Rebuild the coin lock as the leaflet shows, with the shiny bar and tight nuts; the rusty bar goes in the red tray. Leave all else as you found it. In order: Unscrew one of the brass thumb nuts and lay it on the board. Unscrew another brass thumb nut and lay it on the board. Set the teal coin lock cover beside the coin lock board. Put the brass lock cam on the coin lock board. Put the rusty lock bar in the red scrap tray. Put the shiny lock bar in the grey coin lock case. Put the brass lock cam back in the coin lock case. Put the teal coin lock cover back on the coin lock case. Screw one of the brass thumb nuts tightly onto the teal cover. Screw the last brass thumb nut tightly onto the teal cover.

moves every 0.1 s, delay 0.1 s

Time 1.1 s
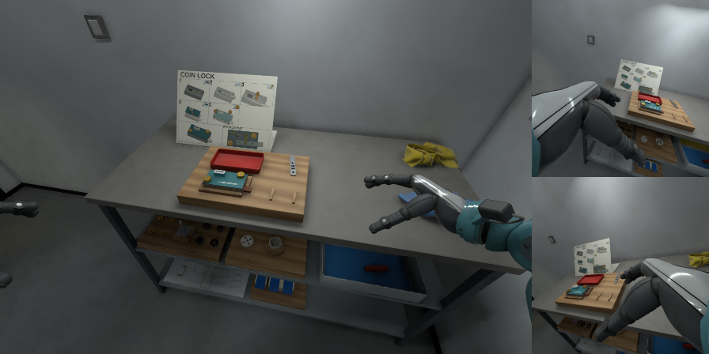C541 R554580327418553523523493597096t515488623i521606624m504606625e598605237 L413568297571562534536509407096t515512623i521394624m504394625e394597212 E491541

hold
B502499496
B509495487
B517490473
B525485460
B532481449
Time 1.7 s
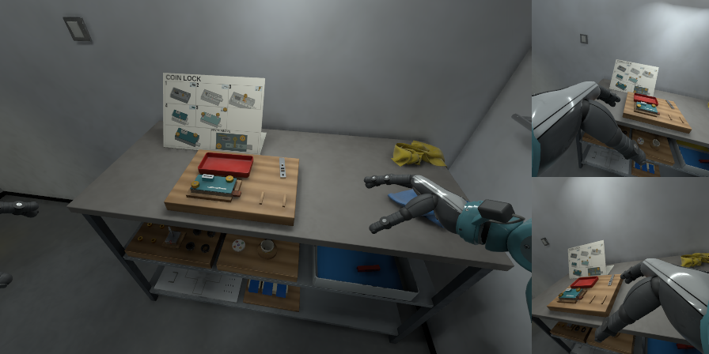C541 R554580327418553523523493597096t515488623i521606624m504606625e598605237 L413568297571562534536509407096t515512623i521394624m504394625e394597212 E491541

B538477440
B542474433
B545472428
B546471426
B545471426
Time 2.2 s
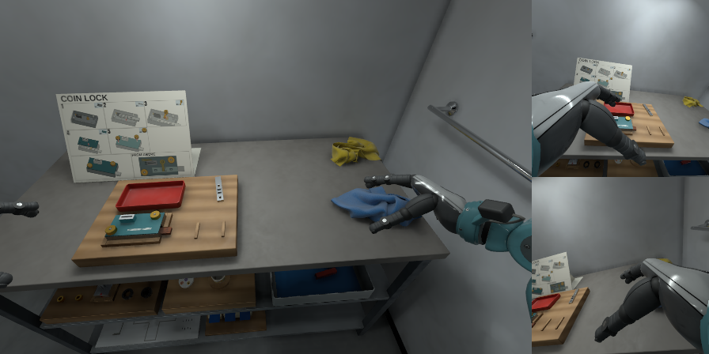C541 R554580327418553523523494597096t515488623i521606624m504606625e598605237 L413568297571562533536508407096t515512623i521394624m504394625e394597212 E491541

B543472430
B540475435
B535478443
B529482453
B522487465
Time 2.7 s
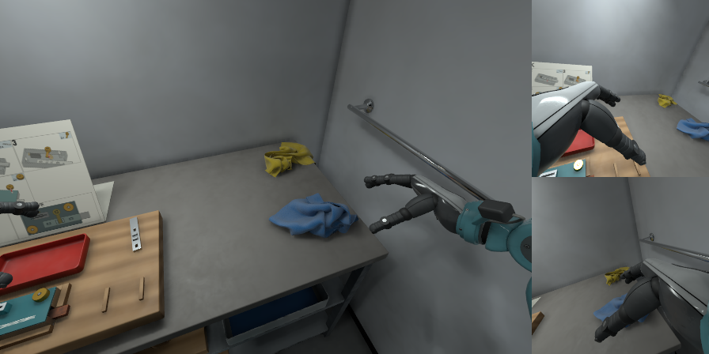C541 R554580326418553523523494597096t515488623i521606624m504606625e598605237 L413568297571562533536508407096t515512623i521394624m504394625e394597212 E491541

B514492477
B506497490
hold
hold
hold
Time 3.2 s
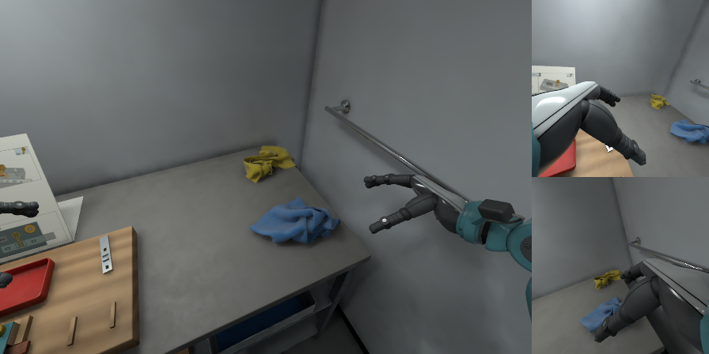C541 R554580327418553523523493597096t515488623i521606624m504606625e598605238 L413568297571562534536509407096t515512623i521394624m504394625e394597212 E491541

hold
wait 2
E501500
E514498
E540495
E573492
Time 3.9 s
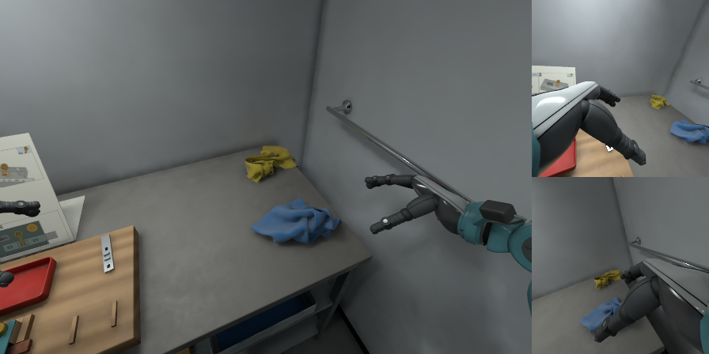C541 R557580325419553525526494596096t515488623i521606624m504606625e598605234 L415568299572562531533509406096t515512623i521394624m504394625e394597215 E493541

E605488
E629485
E642484
E642484
E629485
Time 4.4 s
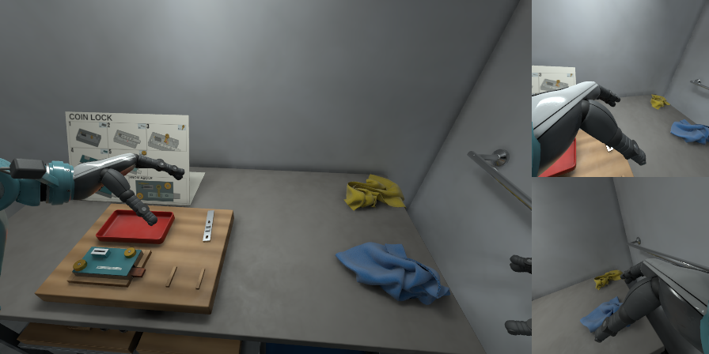C537 R602582274449553568577494564096t515488623i521606624m504606625e583607177 L472569336577562484473509404096t515512623i521394624m504394625e406598279 E528537

E604488
E570492
hold
hold
hold
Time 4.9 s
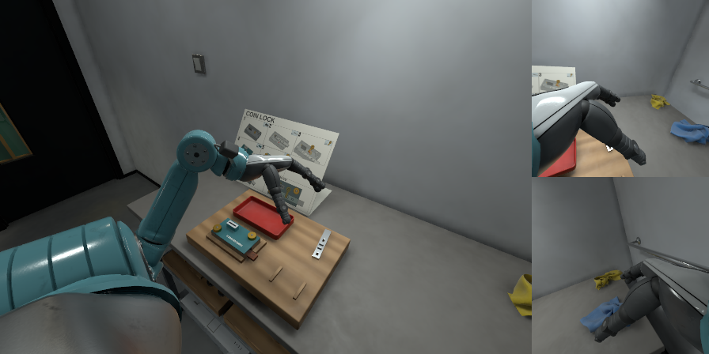C534 R612583225484553583597494523096t515488623i521606624m504606625e552608145 L522571337562562452433509426096t515512623i521394624m504394625e438599316 E554534

hold
hold
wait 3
L502498501501500500500
L506496502504500499500
L510493503507501498500e500495507
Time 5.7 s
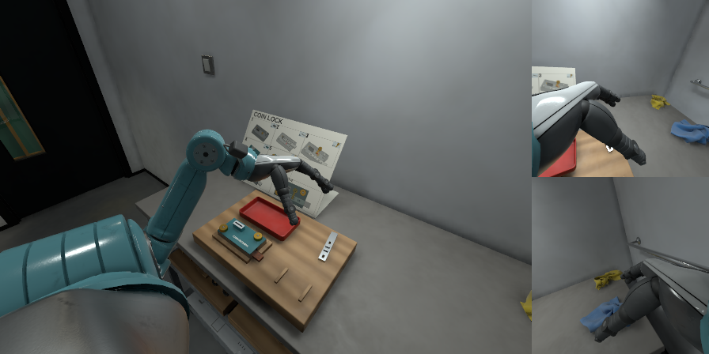C534 R612583223485553583597493522096t515488623i521606624m504606625e552608145 L524570338562563453433511427096t515512623i521394624m504394625e440599317 E555534

L514490504509501496500e499492510
L517487505511501496500e500489514
L520484505514501495500e501487516
L523480504518502494500e501484518
L525479503520502493500e501482519
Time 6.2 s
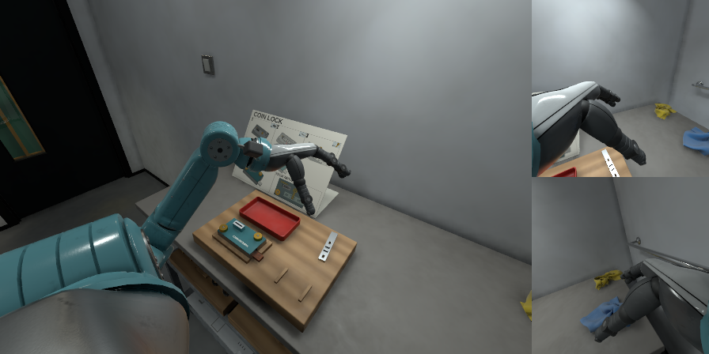C534 R612583224485553583597494522096t515488623i521606624m504606625e551608145 L534563341565568466432532434096t515512623i521394624m504394625e440593325 E555534

L527477501523503492500e500479520
L528475499526504491500e499476521
L527474496528505490500e499472520
L526475493530506490500e497469520
L524476489533507490500e496465519
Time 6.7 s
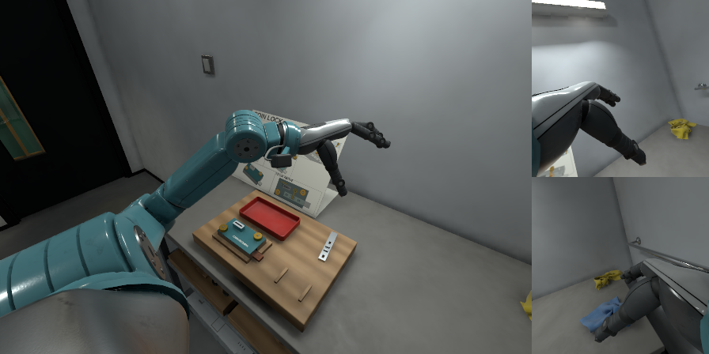C534 R612583224485553583597493522096t515488623i521606624m504606625e552608145 L549550341574567493436568464096t515512623i521394624m504394625e439578336 E555534

L520479485534509490500e494463516
L516482481536511490500e491461513
L511488478537513491500e489458511
L505495476537514491500e487456507
L498501475537516492500
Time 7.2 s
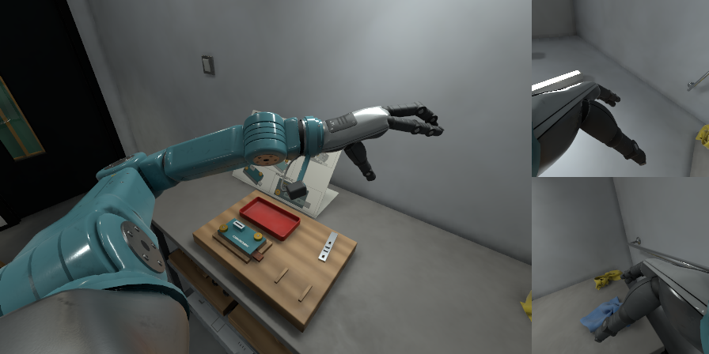C534 R612583223484553583597494522096t515488623i521606624m504606625e551608145 L556541332585549517448581527096t515512623i521394624m504394625e435557343 E555534

L490506472536519493500
L483510469533522492500
L477514463530526492500
L472520456528530494500
L469527452525533497500
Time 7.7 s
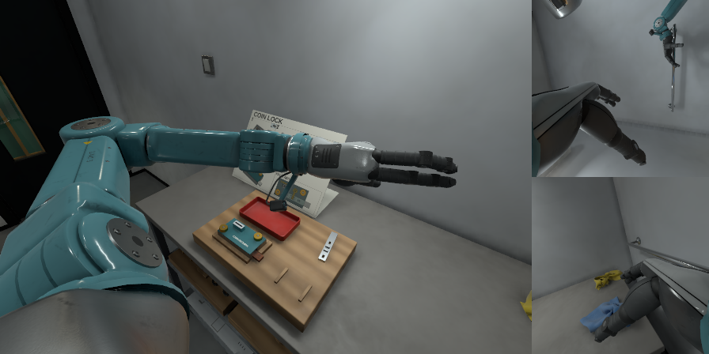C534 R612583224484553583597493522096t515488623i521606624m504606625e551608145 L548546313596529501483553583096t515512623i521394624m504394625e428542341 E555534

L467533452523534500500
Re500500499 L466539456522534503500e507508504
L465545464523533507500e511508507
L460554470527535510500e515507508
L457561481531534514500e517505509
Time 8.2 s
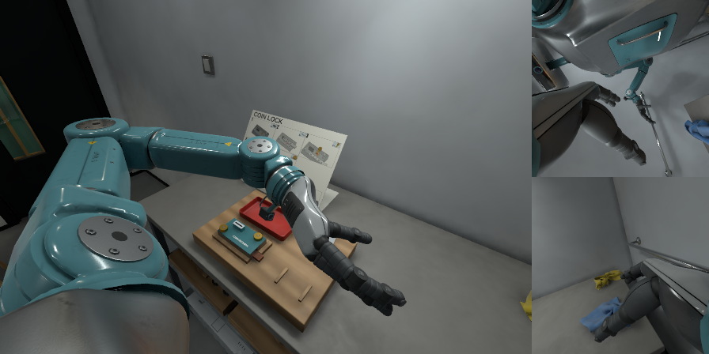C534 R612583224485553583597493522096t515488623i521606624m504606625e552608145 L530567291583542463534516593096t515512623i521394624m504394625e431544343 E555534

L462557498531528515500e518505508
L466552512531522516500e517503507
L469547524532519517500e517498508
L472541534534516516500e517497507
L477533541534512515500e516497506
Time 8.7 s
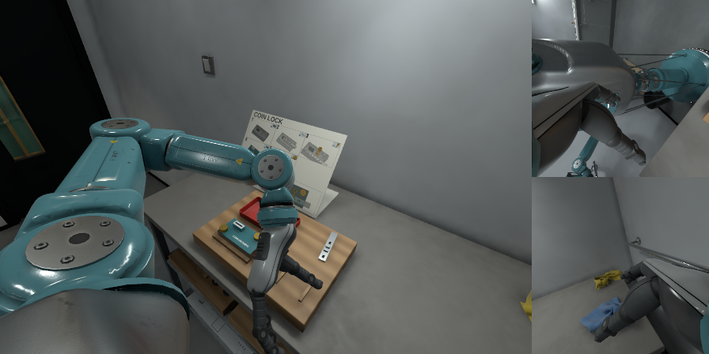C534 R612583223484553583597494522096t515488623i521606624m504606625e552608145 L510595299550582471569483571096t515512623i521394624m504394625e438544346 E555534

L480525545534509514500e516496505
L483516548533507513500e514494505
L487508548531505511500e513493504
L490502546530503510500e513494504
L492497542528501508500e512494503
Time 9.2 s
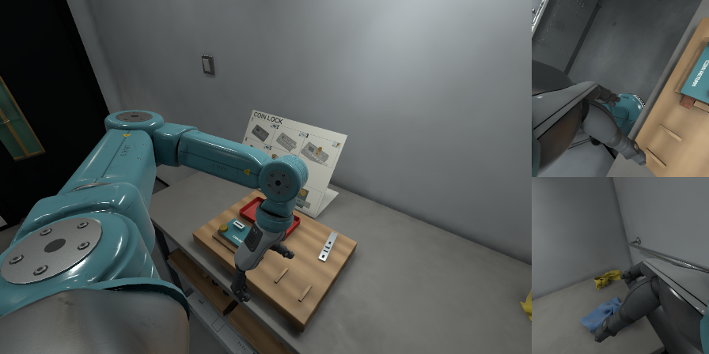C534 R612583224485553583597494522096t515488623i521606624m504606625e551608145 L501604326530594518581465546096t515512623i521394624m504394625e444541348 E555534

L494493537525500506500e511492502
L496490532522500505500e509493502
L497489527519500504500e507494502
L498490522515500503500e506495501
L499492516512499502500
